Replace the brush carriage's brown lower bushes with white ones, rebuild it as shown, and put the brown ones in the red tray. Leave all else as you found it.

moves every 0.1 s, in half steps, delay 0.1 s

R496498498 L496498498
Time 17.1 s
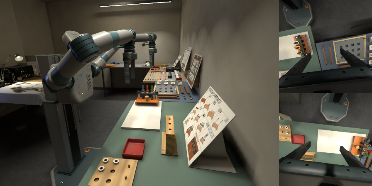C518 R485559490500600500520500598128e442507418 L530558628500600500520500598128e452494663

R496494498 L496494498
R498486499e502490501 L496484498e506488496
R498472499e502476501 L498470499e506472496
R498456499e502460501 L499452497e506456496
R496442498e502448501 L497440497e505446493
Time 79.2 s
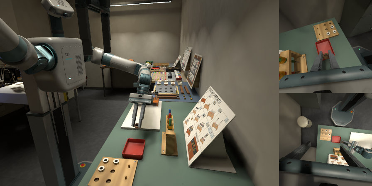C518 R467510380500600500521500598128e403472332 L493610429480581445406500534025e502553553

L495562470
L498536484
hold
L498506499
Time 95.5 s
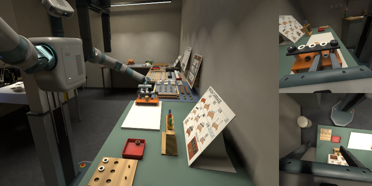C518 R467510380500600500521500598128e404473332 L505619575485535408401500516028e441553636

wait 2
L500496511
L503494525
L509492541
L517490548
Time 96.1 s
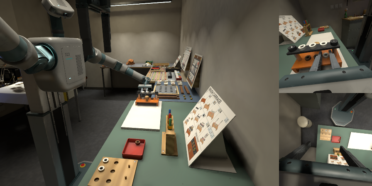C518 R467510380500600500521500598128e404473332 L506619576485535408401500516028e442553636

L535492536
L549492518
L551496501e551520465
L545496495e546516467
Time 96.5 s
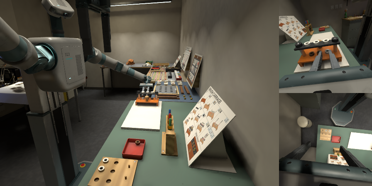C518 R467510381500600500521500598128e404473332 L510618583485535408401500516028e445555634

L528496494
L514496497
hold
hold
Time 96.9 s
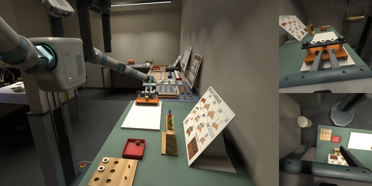C518 R467510380500600500521500598128e404473332 L516618582484535408401500517028e451557630

hold
hold
L496502483
L493506469
L490506461
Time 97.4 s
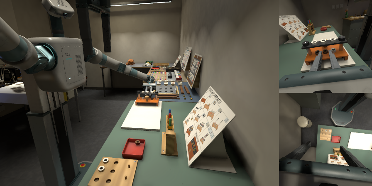C518 R467510380500600500521500598128e403473332 L517618582485535408401500516028e451557630

L490502461
L491500464
L493498469
L494498478
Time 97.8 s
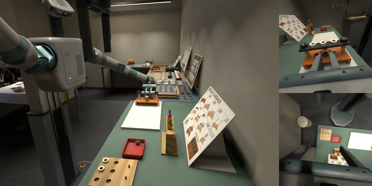C518 R467510380500600500521500598128e404473332 L515619576485535408401500517028e449557630

hold
hold
hold
L498498499
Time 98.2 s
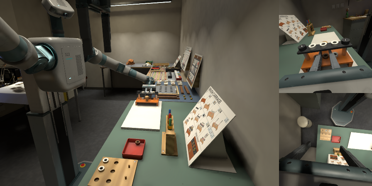C518 R467510380500600500521500598128e404473332 L515619573485535408401500516028e449557631

L498498499500500500471
hold
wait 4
L498492499
L498488499
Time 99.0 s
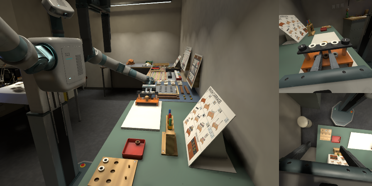C518 R467510380500600500521500598128e404473332 L515619573485535408401500516025e449557631

L498482499
L498482499
L498486499
L499492502
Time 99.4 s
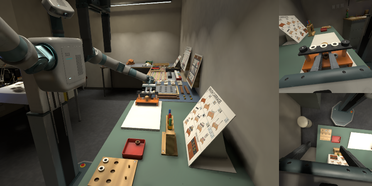C518 R467510380500600500521500598128e404473332 L515617573485535408401500516025e448556632

L501494520
L505496541
L510492567
L511484578
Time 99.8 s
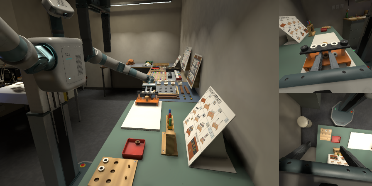C518 R467510380500600500521500598128e404473332 L516616577485535408401500516025e449556631

L511458569503500499500
L506428548504502500500
L502398520507502499500
L496384494507502499500
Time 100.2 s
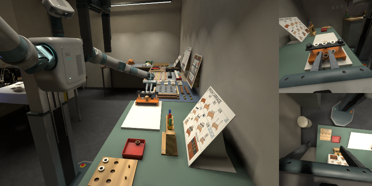C518 R467510381500600500521500598128e404473332 L518609587485536408401500517025e451554631

L488398454510502497500e468426541
L483426420510502496500
L478458385512504496500
L474480367512504496500
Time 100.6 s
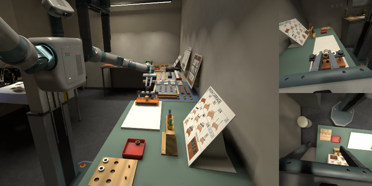C518 R467510381500600500521500598128e404473332 L517596583484541410402500518025e446543638

L473494355512504496500
L472498351512504496500
L473500349513504495500
L473500349513504495500
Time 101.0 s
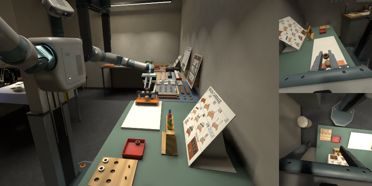C518 R467510380500600500521500598128e404473332 L513594561482548414402500520025e445540639

L472502351513504495500
L473502349512504496500e546528467
L473500349515504495500
L473500349515504495500
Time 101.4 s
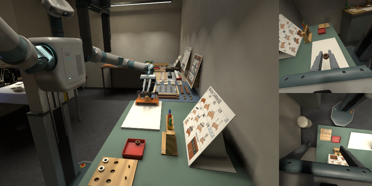C518 R467510380500600500521500598128e404473332 L509595535481556419403501523025e450544635

L474500351515504495500
L474500351513504495500
L473500353513504495500
L473500353513504495500
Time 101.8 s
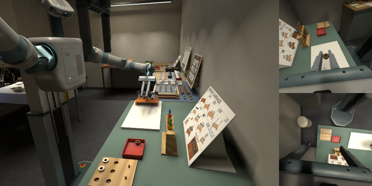C518 R467510380500600500521500598128e404472332 L506595511480563425403501526025e460549627

L473500353515504495500
L473500353515504495500
L473500353515504495500
L473500353513504495500e590516370
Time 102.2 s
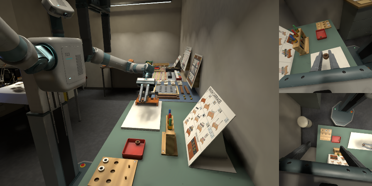C518 R467510380500600500521500598128e403472332 L502596488480569430404501528025e474555612

L473498353513504495500
L473498353513504495500
L473500353515504495500
L475504354515504495500
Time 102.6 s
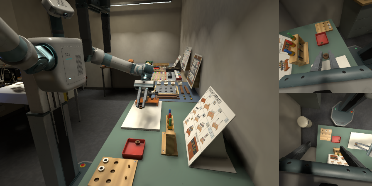C518 R467510380500600500521500598128e403473332 L499596467480574436405501531025e488557592

L474516358513504495500
L474532362510502496500
L476558374508502497500
L479580388505500498500e501534380
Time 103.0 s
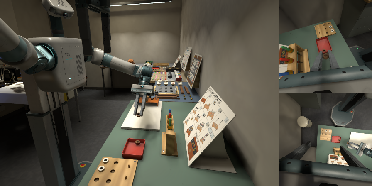C518 R467511380500600500521500598128e403473332 L495599442480579443406500533025e497559567

L483594409503500497500
L487596430
L489580452
L493560469
